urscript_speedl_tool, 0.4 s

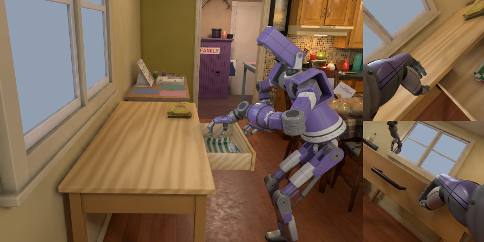R 470 733 2011, -69 67 -26, -63 -74 -23, 0, tips 15 42 124, 21 52 125, 4 52 124, -13 51 121. L 205 567 1566, -25 97 8, 92 26 -28, 30, tips 15 -24 124, 21 -70 125, 4 -70 125, -13 -70 122. Base. Camera 1450, 1 30 95, 100 -2 0

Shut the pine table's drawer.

speedl(in_tool([-0.002, -0.002, -0.002, 0.00, 0.00, 0.00]), a=5) # right
rq_move(255) # right
set_thumb([0.000, 0.000, 0.000]) # right
set_index([0.000, 0.000, 0.000]) # right
set_middle([0.000, 0.000, 0.000]) # right
set_ring([0.000, 0.000, 0.000]) # right
speedl(in_tool([0.000, 0.000, 0.000, 0.00, 0.00, 0.00]), a=5) # left
rq_move(174) # left
set_thumb([0.000, 0.000, 0.000]) # left
set_index([0.000, 0.000, 0.000]) # left
set_middle([0.000, 0.000, 0.000]) # left
set_ring([0.000, 0.000, 0.000]) # left
set_base([0.000, 0.000, 0.000])
